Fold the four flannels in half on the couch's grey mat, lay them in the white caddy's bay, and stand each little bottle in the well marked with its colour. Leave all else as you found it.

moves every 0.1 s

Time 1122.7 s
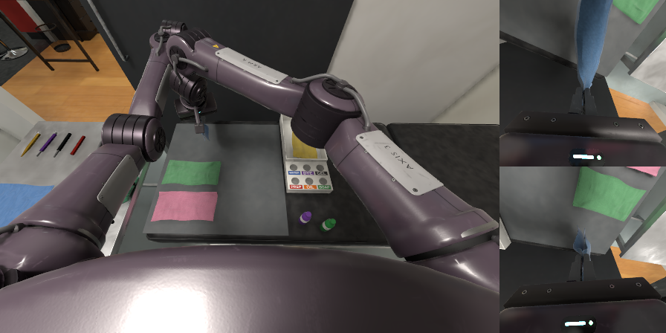C558 R458614366487591538406500467003e533551305 L442614412491597524406500467003e443569307

hold
R501499498500501500500
L501498496
L501498494
hold
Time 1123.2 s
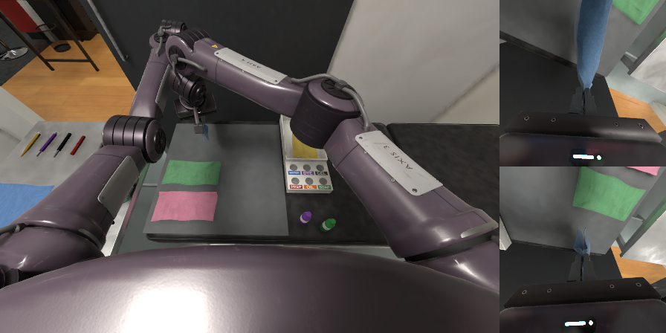C558 R458614366487592538405500468003e532551305 L442614412491597524406500467003e443570307

hold
hold
hold
B501496495
B503485482
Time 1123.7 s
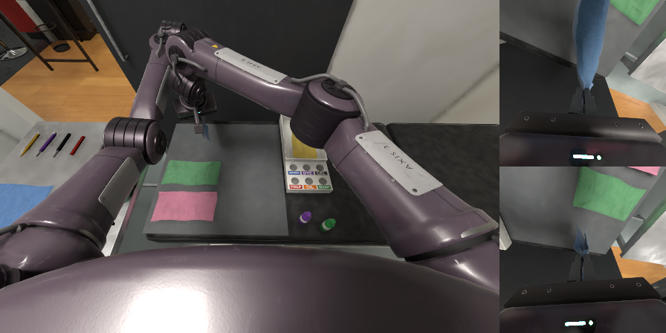C558 R458614366487592538405500468003e533551305 L442614411492597524406500467003e444571307

B505471466
B507459451
B508450440
B509446436
B508447438
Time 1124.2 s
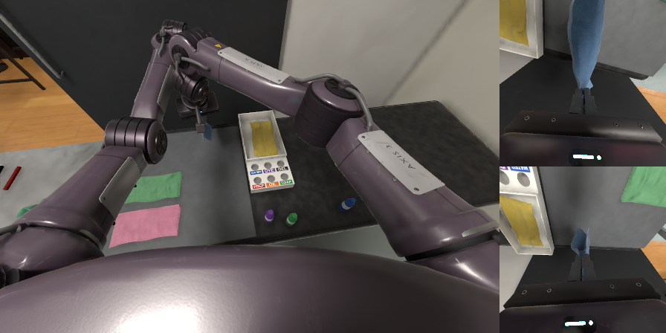C558 R459614366487592538405500468003e533551304 L443614411491597524405500467003e443571306

B507454445
L494498494 B506464456
B504476471
B501490487
hold
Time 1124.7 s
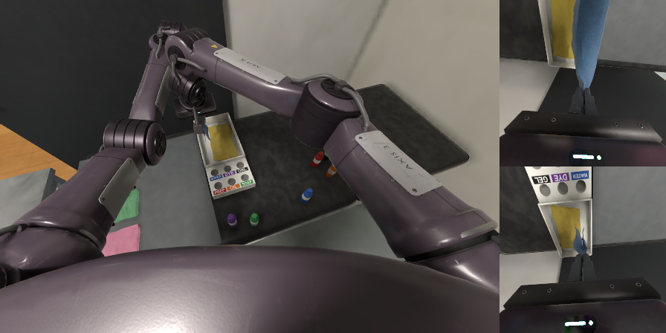C558 R457613365486591538405499468003e529551304 L441614411491597524406499467003e440571306

hold
hold
hold
hold
hold
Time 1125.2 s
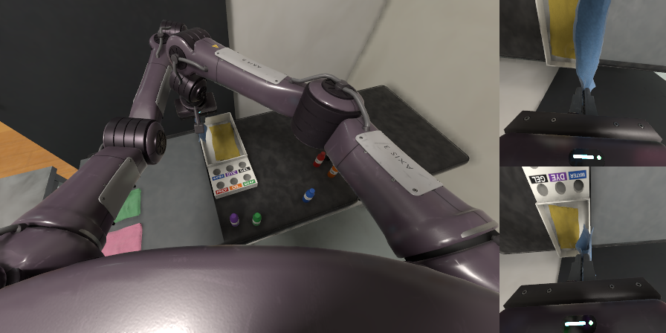C558 R458614366487592538405500468003e533551305 L442614411491597524406500467003e443571307

hold
hold
hold
hold
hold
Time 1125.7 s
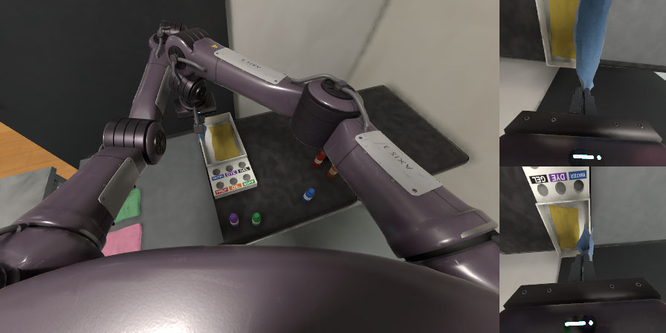C558 R458614366487592538405500468003e532551305 L442614411492597524406500467003e443571307

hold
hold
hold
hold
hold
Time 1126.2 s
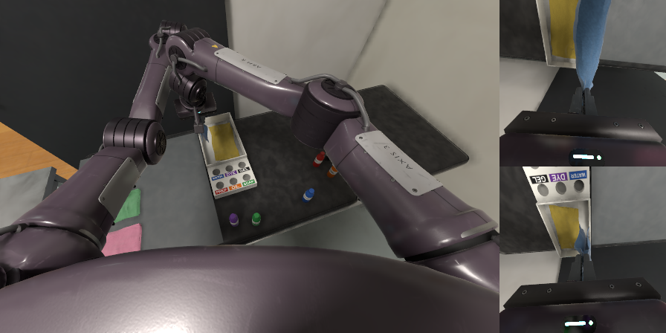C558 R458614366487592538405500468003e532551305 L442614411491597524406500467003e443571307

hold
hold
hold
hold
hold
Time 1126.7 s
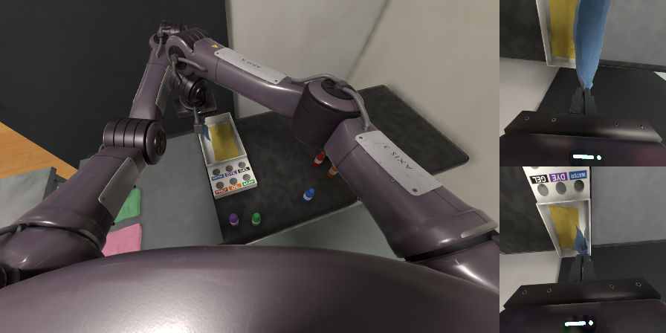C558 R458614366487592538405500468003e532551305 L442614411491597524406500467003e443571307

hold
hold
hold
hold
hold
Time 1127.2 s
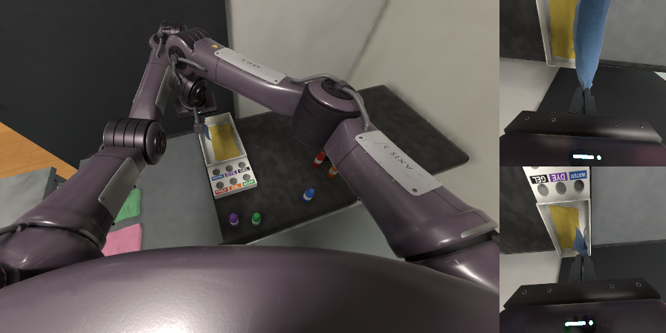C558 R458614366487592538405500468003e532551305 L442614411491597524406500467003e443571307

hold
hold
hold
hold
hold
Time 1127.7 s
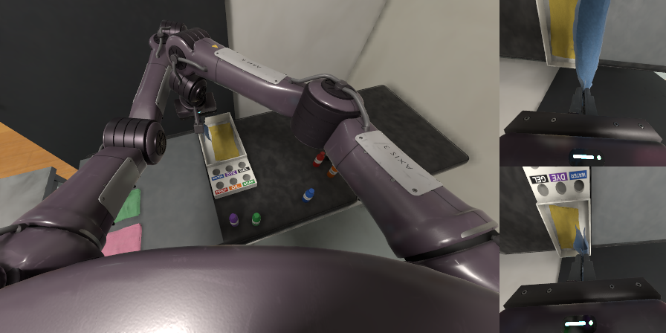C558 R458614366487592538405500468003e532551305 L442614411491597524406500467003e443571307

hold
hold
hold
R502499498 L502499497
R503499499 L503498498
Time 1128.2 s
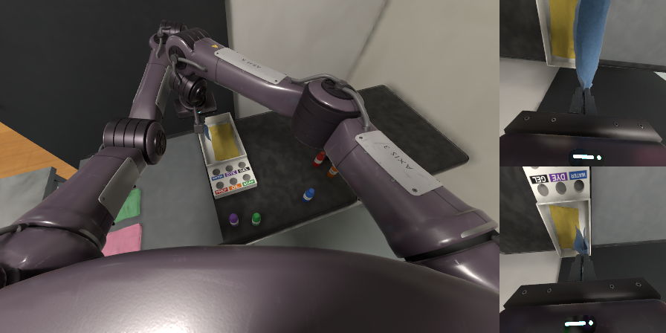C558 R458614366487592538405500468003e532551305 L442614411491597524406500467003e443571307

R504499499 L504498498
R504499499 L504499498
R505499499 L504499498
R505499499 L505498498
R505499499 L505498498500501500500
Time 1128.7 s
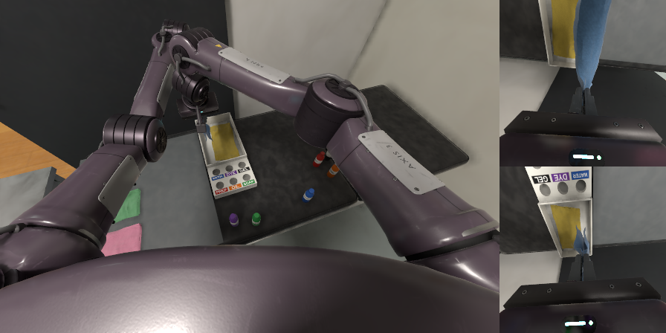C558 R460614366487592538405500468003e534551305 L444614412491597524406500467003e444569307

R504499499 L504498498
R503499499 L503498498
R503499499
L502499497
hold
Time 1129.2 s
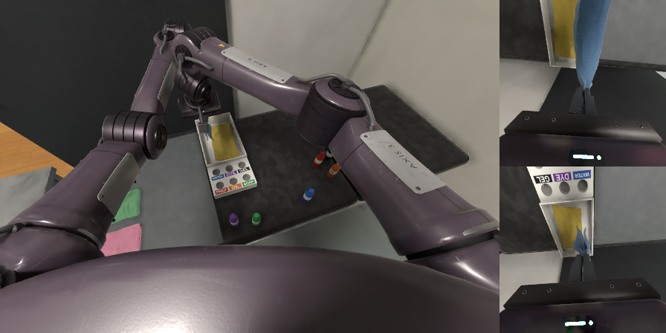C558 R461614367487592538405500468003e535551305 L445614412492597524405500468003e445567308

L501498496
hold
hold
hold
hold
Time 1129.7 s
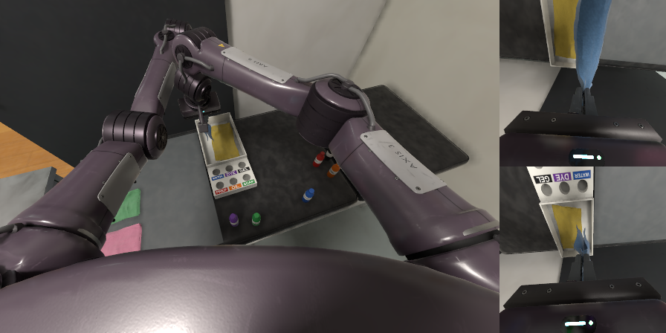C558 R461614367487592538405500468003e535551305 L445614412492597524405500468003e445567308

R502498498 L502499496
R503498498
hold
hold
hold
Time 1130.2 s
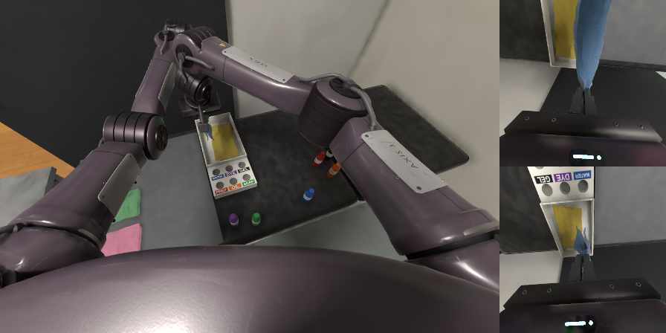C558 R461613367487592538405500468003e535551306 L445614412492597524405500468003e445568308

R501500499
R501503499e498504499 L501502497e501498501
R501510498e498511499 L501509497e501505501
R502517498e498518499 L501517496e500512501
R501522499e498522499 L501522497e500515501
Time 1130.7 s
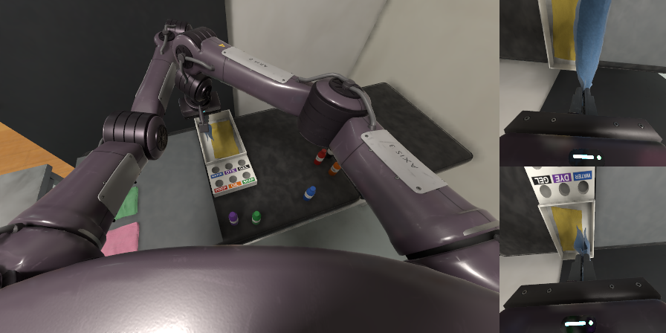C558 R461614367487592538405500468003e535550306 L445614412492597524405500468003e445567308

R501526499e498525499 L501526497e501517501
R501525498e498525499 L501524497e501517501
R502521498e499523499 L501521496e501517501
R502519498e498522499 L501519496e500516501
R501520498e498522499 L501520496e500516501
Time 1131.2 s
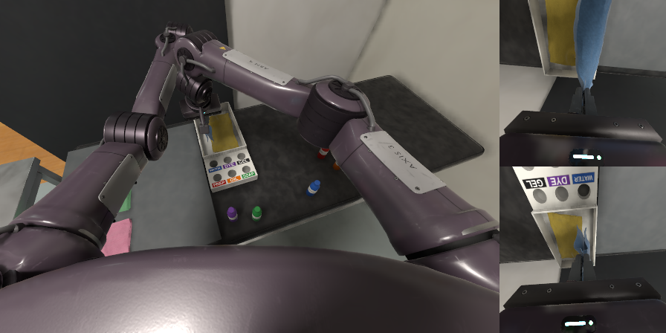C558 R461615367487592538405500468003e535551306 L446615412492597524405500468003e445567308

R501520499e498522499 L500520497e501515502
R501520499e498521499 L501520497e501516502
R501517499e498520499 L501516497e500515502
R501510498e498515499 L501510497e501510501
R501503498 Le500501501
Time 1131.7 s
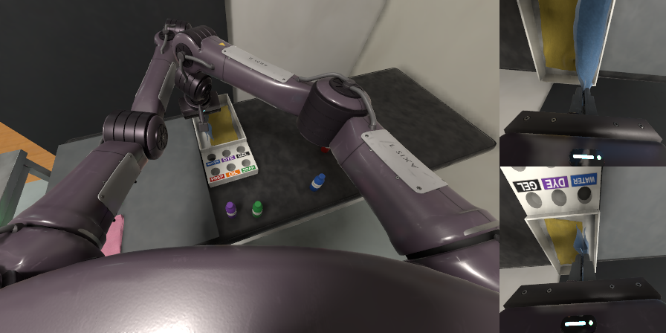C558 R461613367487591538405500468003e535551306 L446613412492597524405500468003e445567308

hold
hold
hold
hold
hold
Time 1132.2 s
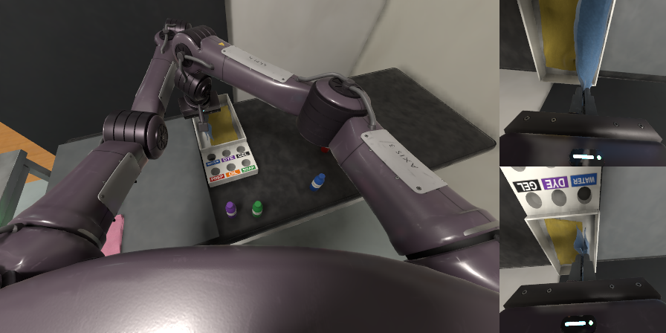C558 R461613367487592538405500468003e535551306 L445613412492597524405500468003e445567308

R500502498499501500500 L499502496501500500500
R499506497498501499500 L498505495
R499510497496500499500 L498510496502500501500
R500512499495500499500 L499512497503501501500
R505513500496500498500 L504514498503501501500
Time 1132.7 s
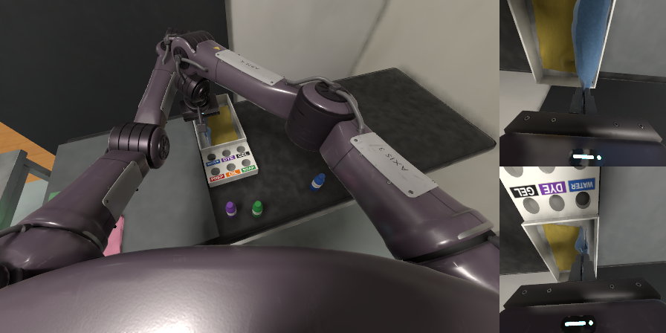C558 R460617367489594533405500468003e530552304 L445618412491596527405500468003e444573306

R510512501496500498500 L509512500503500501500
R513512502496500499500 L512512501504500501500
R502499498500500500500 L501498497500500500500
L496492496
hold
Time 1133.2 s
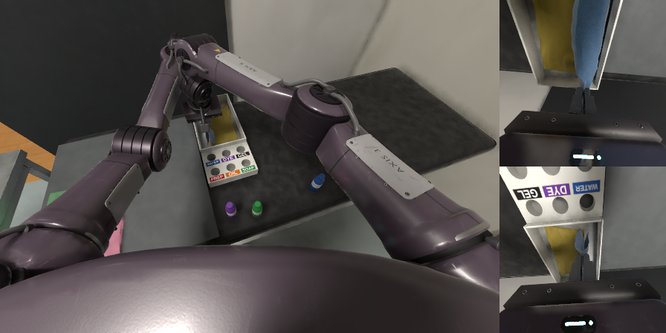C558 R462620367491595530405501468003e528552303 L446620413491595529405500468003e445575306

hold
hold
hold
hold
hold
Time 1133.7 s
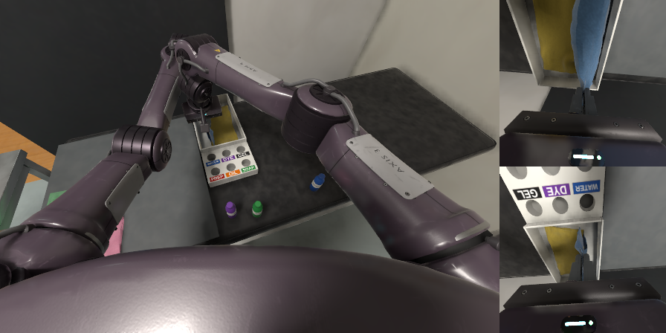C558 R462621367491595530405501468003e528552303 L446620413491595529405500468003e445575306

hold
hold
hold
hold
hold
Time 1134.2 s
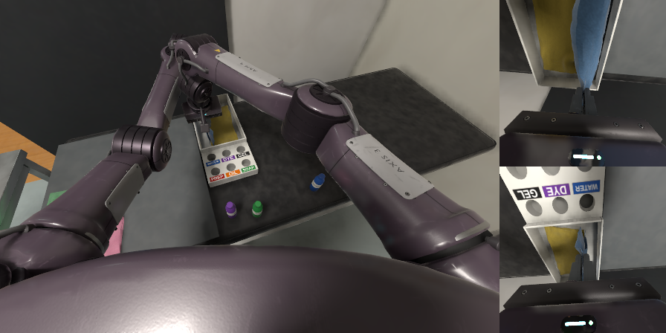C558 R462621367491595530405501468003e528552303 L446620413491595529405500468003e445575306

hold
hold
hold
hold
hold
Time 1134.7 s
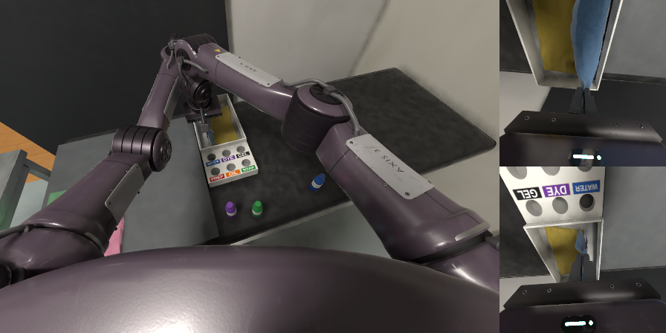C558 R462621367491595530405501468003e528552303 L446620413491595529405500468003e445575306

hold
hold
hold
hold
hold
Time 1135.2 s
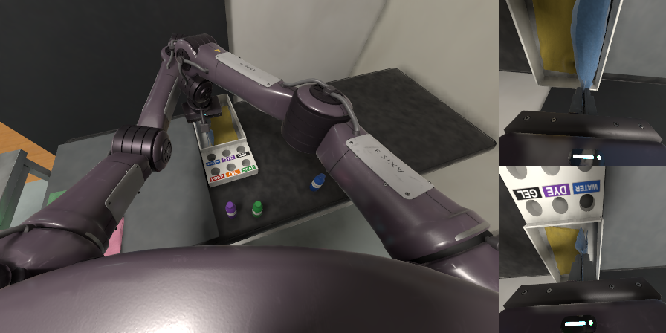C558 R462621367491595530405501468003e528552303 L446620413491595529405500468003e445575306

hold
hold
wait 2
R503501499501500502500 L502500498500500499500
R506503500502500504500 L505503499501500498500
R509506501503500506500 L509506501501500497500
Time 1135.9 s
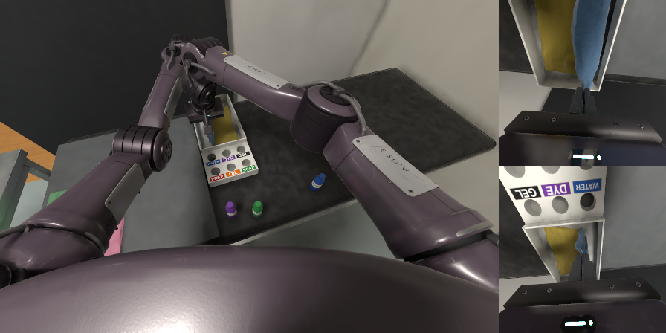C558 R463622368487594532405497468003e533554305 L448622413493595530405503468003e445575306

R511508502504500507500 L510508502501500496500
R512510502503501506500 L511509502503500496500
R512511502501500504500 L512511501504500497500
R512512502500500503500 L512511500504499498500
R512512502500500503500 L512511501504499499500
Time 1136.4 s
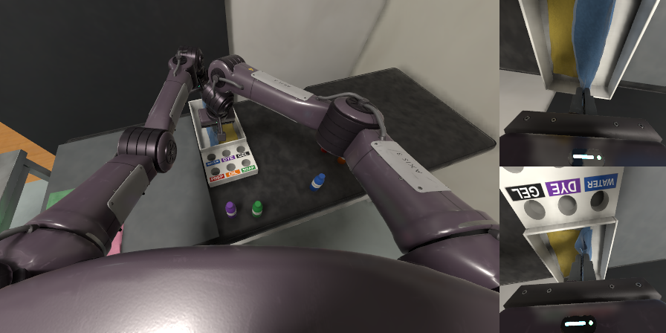C558 R468627369479591535406491469003e547561307 L453628415498594534406509468003e447576305

R513512502500500503500 L512511501505500499500
R513512503500500503500 L512511501505500499500
R513513503499500502500 L512512501504500499500
R513512502499500502500 L512511501504500499500
R512512502 L511512501505499499500
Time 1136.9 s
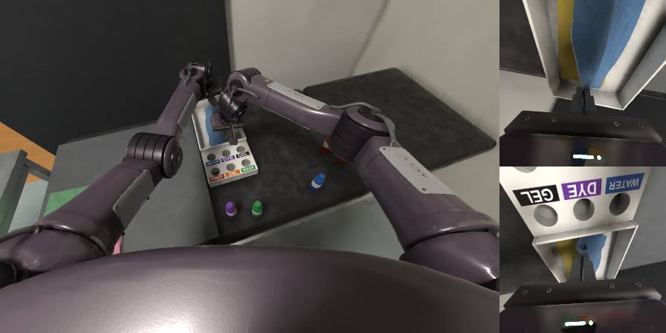C558 R475635371475591534406486469003e555566307 L459635417500591541406514469003e450579304

R512512503499500500500 L512513501505499499500
R512512503 L512512501505499499500
R512513502499500499500 L511510501505499499500
R512513502 L511511500505500499500
R511511502499500500500 L511511501505500500500
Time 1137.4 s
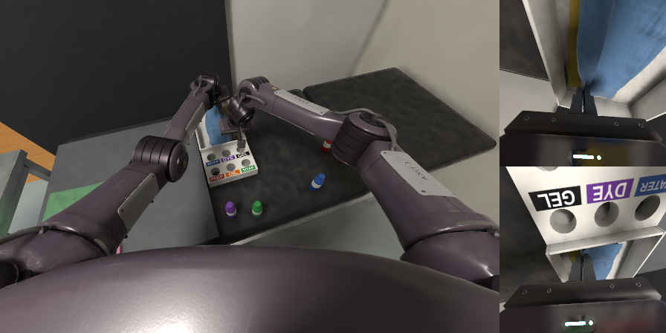C558 R482643374476591532406486469003e557569306 L466643420501586550407519469003e453581303

R509508502 L508509500504499500500
R506505500 L505503499503499499500
R503502499 L502501497
R501500499
hold
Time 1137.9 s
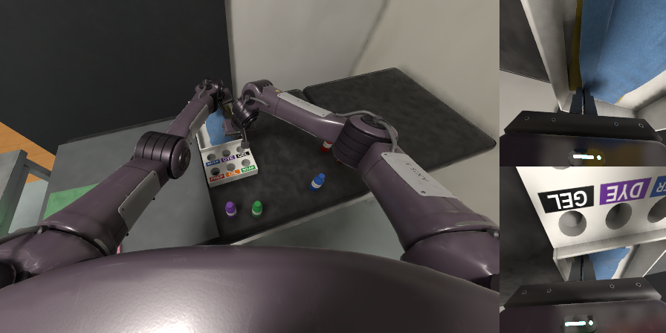C558 R484645375475592532406486469003e559570306 L468645421501585553407521468003e455578304

hold
hold
hold
R499499499
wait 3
R501499499500500500504 L500499495500500500504
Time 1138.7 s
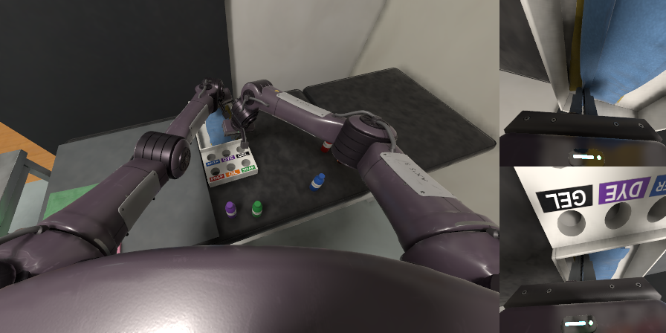C558 R484646375475592532406486469003e558570306 L468645421501585553407521469003e455578304

hold
R501498499500500500509 L500498496500500500509
hold
hold
hold
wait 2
